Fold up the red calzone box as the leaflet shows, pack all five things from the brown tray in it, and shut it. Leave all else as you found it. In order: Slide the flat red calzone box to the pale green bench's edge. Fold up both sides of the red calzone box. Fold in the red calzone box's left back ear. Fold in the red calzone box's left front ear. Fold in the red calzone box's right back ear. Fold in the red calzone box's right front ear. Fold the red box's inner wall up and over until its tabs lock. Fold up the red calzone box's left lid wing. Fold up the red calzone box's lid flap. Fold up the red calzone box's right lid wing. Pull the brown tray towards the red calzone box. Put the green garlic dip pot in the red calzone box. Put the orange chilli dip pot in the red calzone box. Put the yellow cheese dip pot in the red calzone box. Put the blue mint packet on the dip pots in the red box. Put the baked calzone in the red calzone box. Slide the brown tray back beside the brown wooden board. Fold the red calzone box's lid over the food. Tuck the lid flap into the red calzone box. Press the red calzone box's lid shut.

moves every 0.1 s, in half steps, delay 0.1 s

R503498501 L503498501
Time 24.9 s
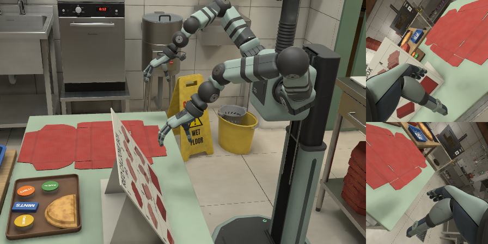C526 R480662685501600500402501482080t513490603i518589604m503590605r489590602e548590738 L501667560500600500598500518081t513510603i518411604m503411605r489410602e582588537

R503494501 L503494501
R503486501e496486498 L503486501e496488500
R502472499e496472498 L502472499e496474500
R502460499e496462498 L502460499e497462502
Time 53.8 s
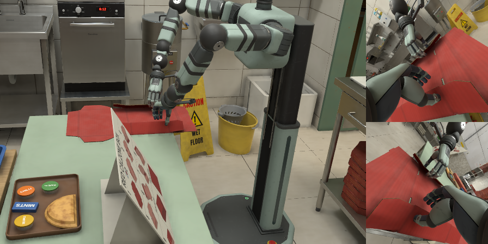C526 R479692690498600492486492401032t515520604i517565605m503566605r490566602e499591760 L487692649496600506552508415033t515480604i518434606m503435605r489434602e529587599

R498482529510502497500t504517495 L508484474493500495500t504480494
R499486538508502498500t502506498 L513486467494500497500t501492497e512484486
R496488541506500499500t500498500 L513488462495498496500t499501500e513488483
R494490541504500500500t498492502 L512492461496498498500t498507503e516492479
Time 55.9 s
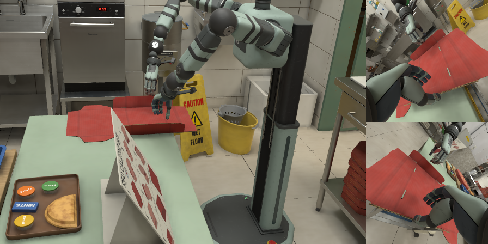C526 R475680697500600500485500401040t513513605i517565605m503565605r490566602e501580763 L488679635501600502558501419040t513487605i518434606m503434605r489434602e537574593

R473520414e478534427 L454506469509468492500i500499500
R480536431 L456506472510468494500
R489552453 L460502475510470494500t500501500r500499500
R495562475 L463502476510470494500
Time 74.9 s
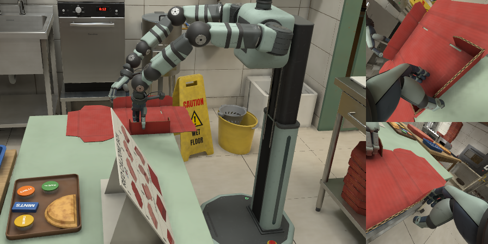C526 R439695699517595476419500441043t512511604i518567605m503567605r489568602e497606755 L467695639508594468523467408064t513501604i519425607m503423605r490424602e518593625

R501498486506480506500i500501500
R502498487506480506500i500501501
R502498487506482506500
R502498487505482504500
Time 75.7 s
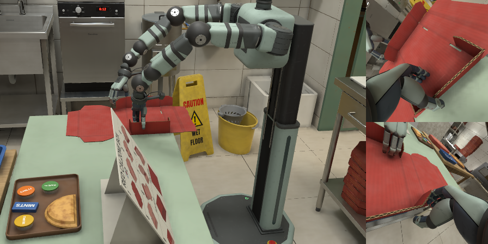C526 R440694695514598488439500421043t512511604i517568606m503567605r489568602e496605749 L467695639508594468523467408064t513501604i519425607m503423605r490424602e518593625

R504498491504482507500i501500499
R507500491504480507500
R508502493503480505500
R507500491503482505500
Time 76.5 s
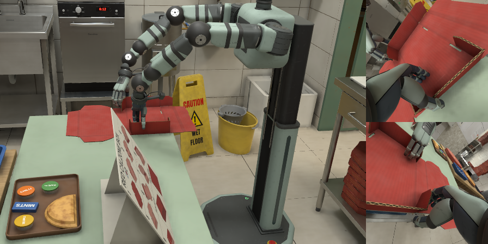C526 R443694693506600497465500406043t512511604i518568605m503567605r489568602e496603744 L467695639508594468523467408064t513501604i519425607m503423605r490424602e518593625

R509500495502478508500t500501500i500499500m500499500r500499500
R510500494502470508500
R513502495501464506500t500503500i500497500m500497500r500497500
R515502494502462503500t500505500i500497500m500499500
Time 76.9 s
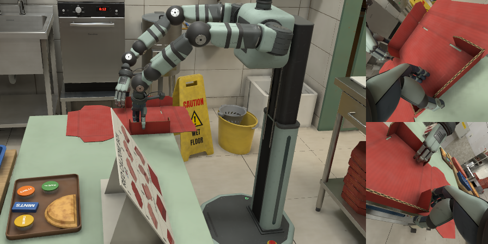C526 R444694692501600500480500402043t512512604i518567605m503567605r489568602e496603743 L467695639508594468523467408064t513501604i519425607m503423605r490424602e518593625

R518502499501472502500t501511499i500494500m500498500r500495500
R523502503500486500500t501517497i500490499m500496499
R523502507t501514497i500492499r500495500e499486519
R521500508t502507499i500496500m500498500
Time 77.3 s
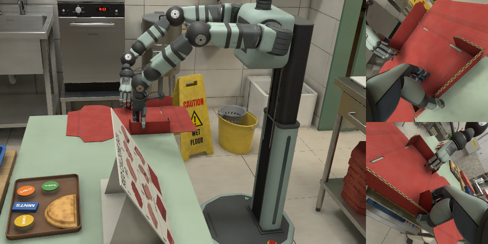C526 R449694693499600500500500400028t511521604i517561605m503563605r490563602e496602743 L467695639508594468523467408064t513501604i519425607m503423605r490424602e518593625

R518500508t503505499i500498500m500499500
R513500506t502505499i500498499m500499500
R509502507t501498500i500501500m500501500
R506504506t500502500i500497500m500496500r500497500
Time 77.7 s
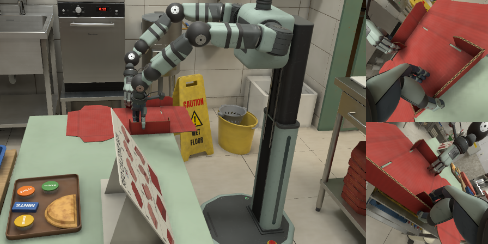C526 R452694694499600500500500400022t513525603i517558605m504562604r490560602e496600746 L467695639508594468523467408064t513501604i519425607m503423605r490424602e518593625

R502502503t500501500i500497500r500495500
hold
Rt501503500i500496500m500498500r500496500
Rt501504500m500498500
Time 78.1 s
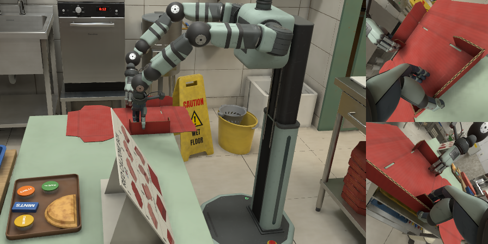C526 R453694695499600500500500400020t512525603i517557605m504558604r490556602e496599747 L467695639508594468523467408064t513501604i519425607m503423605r490424602e518593625

R500502500r500498500
Rt501505499i500497499m500498500r500498500
Rt501505499i500496499m500498500r500498500
R501500497m500498500r500498500
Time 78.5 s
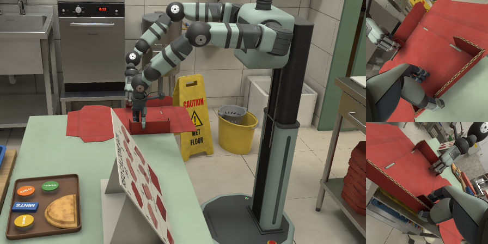C526 R453694696500600500500500400016t512526603i517555605m504556604r490553602e496599747 L467695639508594468523467408064t513501604i519425607m503423605r490424602e518593625

R501498497m500498500
R498492497t501504499i500499500m500499500
R496476498t500501500i500501500m500501500
R496460498t500501500m500501500r500501500
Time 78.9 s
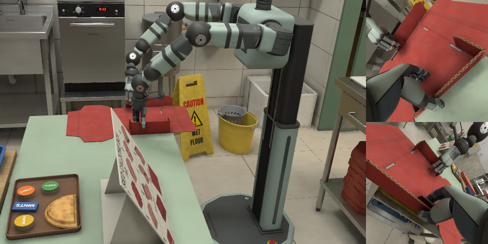C526 R453693696500600500500500400014t512527603i517553605m504554604r490552602e496597747 L467695639508594468523467408064t513501604i519425607m503423605r490424602e518593625

R503440501497500499500t500499500
R514428508495500499500t500501500i500499500
R542448524488500500500t500501500i500499500m500501500
R565480540484502500500t500497500i500502500m500502500r500505500
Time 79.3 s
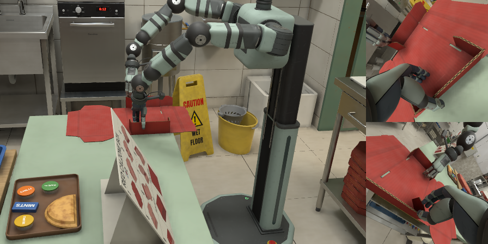C526 R454682696500600498500498400015t512526604i518554604m504555605r490552602e497589751 L467695639508594468523467408064t513501604i519425607m503423605r490424602e518593625

R579500548481502499500t500492501i500507501m500506501r500509500e525488590
R581504547478502499500t500496501i500503501m500502501r500504500e530498591
R581504547477500500500t500494501i500505501m500504501r500505500
R581504547478500499500t500498500i500501500m500501500r500501500
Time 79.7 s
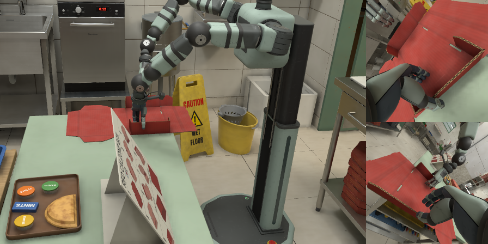C526 R470679705499599484499484401024t512521604i518558605m504559605r490559602e502583769 L467695639508594468523467408064t513501604i519425607m503423605r490424602e518593625

R581506547478502499500t501495500i500505500m500504500r500504500
R580506546478502499500t501500500i500500499m500500499r500499500
R580506546479500500500t500497500i500503500m500503500r500503500
R576504543481500499500t500495500i500505500m500505500r500505500
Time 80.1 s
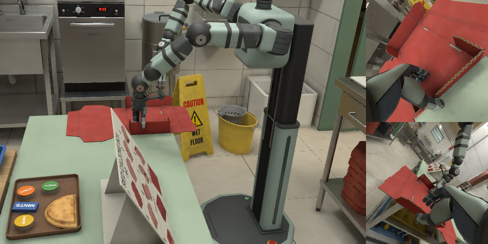C526 R487679715499595468497468405031t513518605i518561605m504562605r489561602e511586785 L467695639508594468523467408064t513501604i519425607m503423605r490424602e518594625

R547502526487500498500t500491500i500509500m500509500r500509500
R516502507t500489500i500511500m500511500r500511500
R501502497t500491500
hold
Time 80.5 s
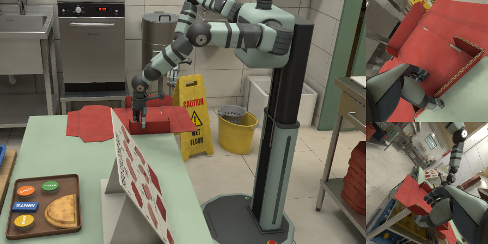C526 R498679721498591459497459409045t513511605i518569605m503569605r489569602e518588793 L467695639508594468523467408064t513500604i519425607m503423605r490424602e518594625

Rr500502500
R499514498498500501500
R498544497496500500500
R498566492491500501500
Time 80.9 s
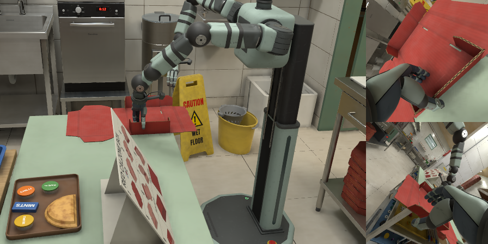C526 R498681721498591459497459409055t512505605i518573605m503574605r489574602e517589793 L467695639508594468523467408064t513500604i519425607m503423605r490424602e518594625

R498574489490500499500
R499570491491500501500
R499558494491500501500
R503542485
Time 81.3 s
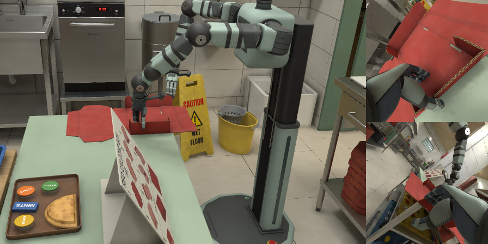C526 R498695719499588453497453412055t512505605i518573605m503574605r489574602e513604789 L467695639508594468523467408064t513501604i519425607m503423605r490424602e518594625

R507522468
R509504455501498502500
R507494457504496500500e486490485
R500490461512494500500t500501500i500499500m500499500r500499500e482478481
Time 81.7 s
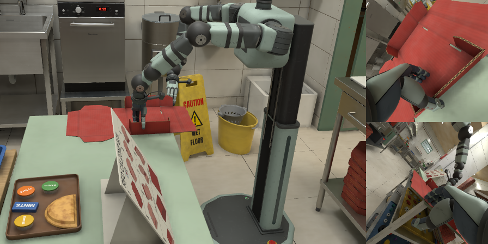C526 R499700714499587451498451413055t512505605i518573605m503573605r489574602e511611785 L467695639508594468523467408064t513501604i519425607m503423605r490424602e518594625

R491488461519492501500t500506500i500496500m500498500e476468470
R485488462523490500500t501511500i500493500m500497500r500499500
R479486464528492500500t501519498i500489499m500494499
R476486468533492501500t500499500i500501500m500498500r500499500
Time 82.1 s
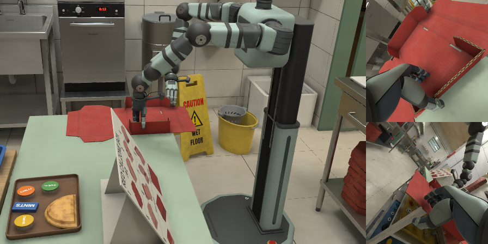C526 R498698706501593464504464407045t513512605i518568605m503571605r490572602e505602776 L467695639508594468523467408064t513501604i519425607m503423605r490424602e518594625

R472486472536492502500i500503500
R470488476536492502500t499492500i500503500m500499500r500496500
R466492478532492502500
R464494482524494502500t500503500i500496500m500497500
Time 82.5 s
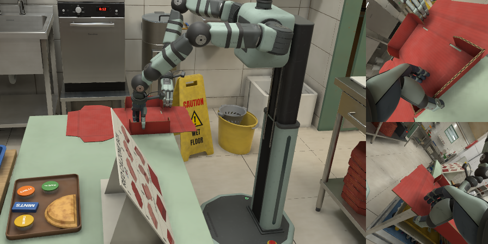C526 R492696701501599488510488401045t513511605i518568605m503569605r490569602e499591763 L467695639508594468523467408064t513501604i519425607m503423605r490424602e518594625

R467496487517494502500t500502500i500499500m500500501r500497500
R468498493513492502500t501508499i500496500m500498500r500495500
R471500498505492501500t501516497i500492499m500496499
R473502502t501516497i500491499m500495499r500496500
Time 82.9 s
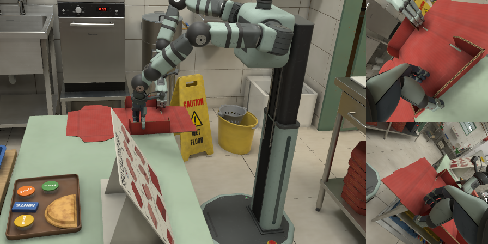C526 R486695700500600500515500401040t513514604i518566605m503568605r490565602e498588757 L467695639508594468523467408064t513501604i519425607m503423605r490424602e518594625

R479502503500498500500t501520495i500488498m500493499r500496499
R482500501
R485500497t498516495i500492498m500493499
R488500495t498513496i500494499m500494499r500497500
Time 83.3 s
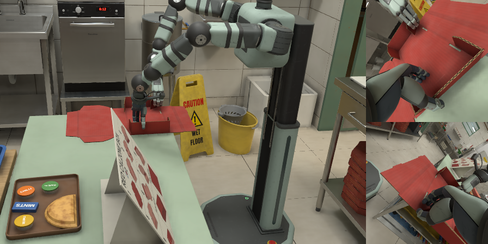C526 R482695701500600501517500401016t517529602i518554603m504560604r490562602e498589756 L466695639507594468523467408064t513501604i518425607m503423605r490424602e518594625

R490500494t498512496i500495499m500494499
R490500492t497512496i500496499
Rt497512496i500496500m500496500r500497499
R496500489t496512496m500497500
